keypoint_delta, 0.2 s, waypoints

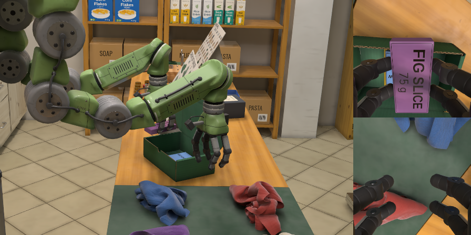R 118 609 1396, 0 100 0, -55 0 84, 42, tips 19 -29 147, 18 29 146, -18 29 146, -18 -29 147. L -37 603 1659, 5 100 5, -55 -1 84, 38, tips 18 26 146, 18 -28 146, -18 -27 146, -18 27 146. Base. Camera 1592, 1 33 95, 100 -3 0

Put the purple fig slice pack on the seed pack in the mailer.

R500500500498500504503501496t500500500i500500500m500500500r500500500 L502511487509500483489499504t500470487i500544476m500543478r500458479 B500500500
